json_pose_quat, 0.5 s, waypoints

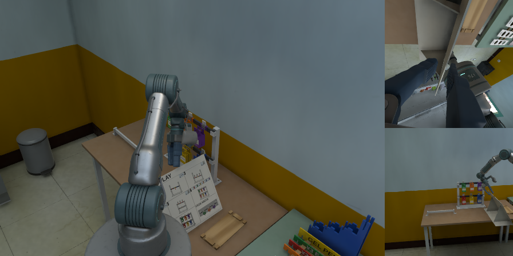R 479 171 286, -55 -30 -78, -27 -82 50, 26. Base. Camera -479 -482 1240, 72 43 -55, 51 -86 1
{"arm": {"position": [0.479, 0.171, 0.286], "rotation": [0.218, 0.921, -0.206, -0.249], "gripper": 0.026}, "base": [0.000, 0.000, 0.000]}

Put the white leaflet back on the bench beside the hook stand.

{"arm": {"position": [0.473, 0.155, 0.249], "rotation": [0.215, 0.922, -0.206, -0.248]}}
